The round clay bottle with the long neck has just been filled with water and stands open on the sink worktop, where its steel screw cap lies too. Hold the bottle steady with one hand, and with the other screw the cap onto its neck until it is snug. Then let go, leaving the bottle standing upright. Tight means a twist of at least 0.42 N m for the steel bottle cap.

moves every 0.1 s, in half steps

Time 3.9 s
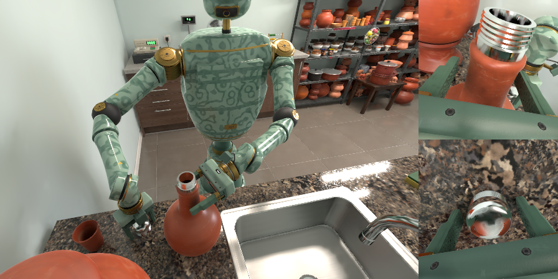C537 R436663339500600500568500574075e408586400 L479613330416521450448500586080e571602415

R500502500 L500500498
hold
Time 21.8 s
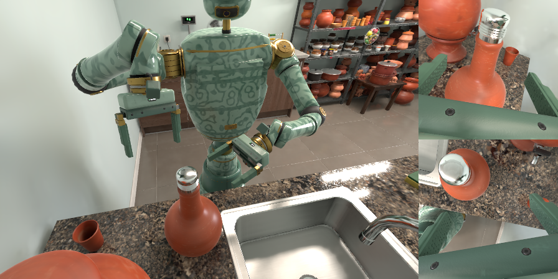C537 R464575339502596472422484439110e410551393 L504602345416521449448500585110e601606422

hold
hold
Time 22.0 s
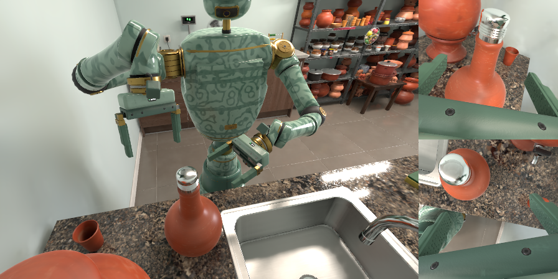C537 R464575339502596472422484439110e410551393 L504602345416521449448500585110e601606422

hold
hold
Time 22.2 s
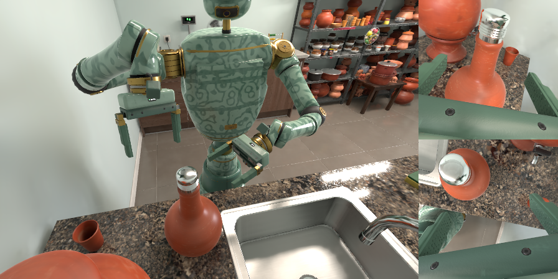C537 R464575339502596472422484439110e410551393 L504602345416521449448500585110e601606422

hold
hold
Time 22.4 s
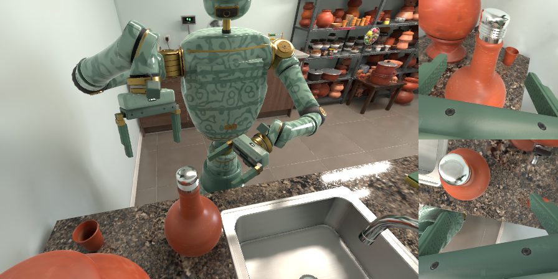C537 R464575339502596472422484439110e410551393 L504602345416521449448500585110e601606422

done
